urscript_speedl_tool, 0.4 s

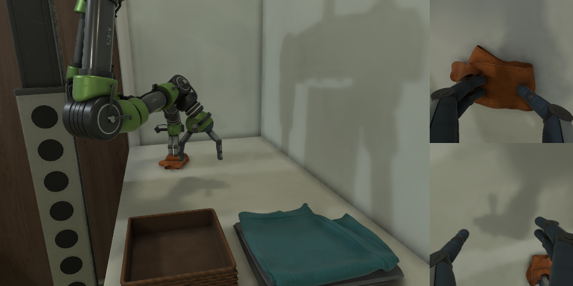R -56 348 1024, 0 100 0, -100 0 4, 112, tips 0 -65 145, 12 64 147, -12 64 147. L -181 440 1310, 0 98 -18, 4 18 98, 53, tips 0 35 145, 12 -35 146, -12 -35 146. Base. Camera 469, -1 28 96, 100 3 0

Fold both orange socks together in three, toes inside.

speedl(in_tool([0.000, 0.000, 0.000, 0.00, 0.00, 0.00]), a=5) # right
rq_move(29) # right
set_thumb([0.000, 0.000, 0.000]) # right
set_index([0.000, 0.000, 0.000]) # right
set_middle([0.000, 0.000, 0.000]) # right
speedl(in_tool([0.000, -0.011, 0.002, -0.04, 0.01, 0.00]), a=5) # left
rq_move(146) # left
set_thumb([0.000, 0.002, -0.001]) # left
set_index([0.000, -0.003, 0.000]) # left
set_middle([0.000, -0.002, 0.000]) # left
set_base([0.000, 0.000, 0.000])
